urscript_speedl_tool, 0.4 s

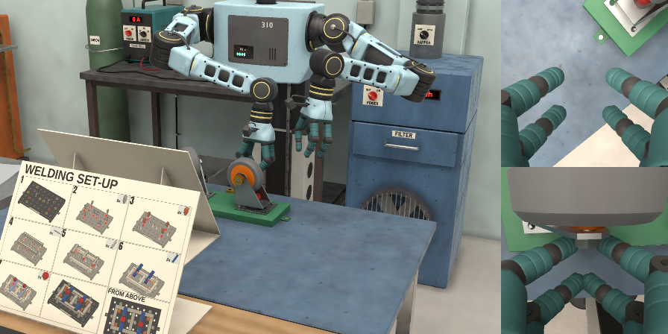R 17 589 1687, -10 98 -15, -90 -3 44, 13, tips 18 -12 130, 19 17 131, -19 4 130, -19 -7 130. L 155 494 1575, -16 99 -6, -36 0 93, 32, tips 18 24 131, 19 -24 131, -19 -24 131, -19 24 131. Base. Camera 1495, 0 33 95, 100 -1 0

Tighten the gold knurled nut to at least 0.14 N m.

speedl(in_tool([0.001, 0.001, 0.001, 0.00, 0.00, -0.02]), a=5) # right
rq_move(255) # right
set_thumb([0.001, 0.007, -0.006]) # right
set_index([0.000, -0.009, -0.006]) # right
set_middle([0.000, -0.009, -0.007]) # right
set_ring([0.000, 0.009, -0.007]) # right
speedl(in_tool([0.000, -0.001, 0.001, 0.00, 0.00, 0.00]), a=5) # left
rq_move(182) # left
set_thumb([0.000, 0.000, 0.000]) # left
set_index([0.000, 0.000, 0.000]) # left
set_middle([0.000, 0.000, 0.000]) # left
set_ring([0.000, 0.000, 0.000]) # left
set_base([0.000, 0.000, 0.000])
